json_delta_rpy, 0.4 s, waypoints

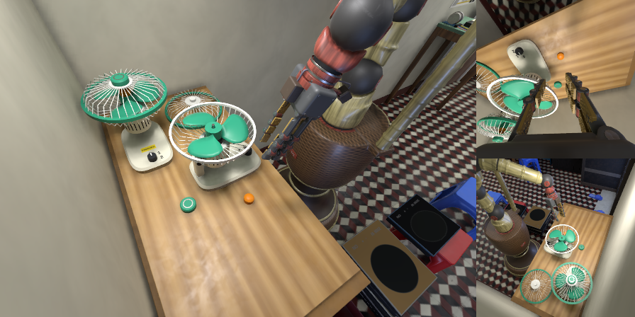R 494 241 243, 33 -6 -94, 8 100 -3, 45. Camera 690 545 614, -23 -59 -78, -95 30 5

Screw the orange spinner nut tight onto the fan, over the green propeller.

{"arm": {"position": {"x": 23.8, "y": 22.1, "z": -159.2}, "rotation": {"roll": 1.1, "pitch": 2.4, "yaw": -24.7}}}
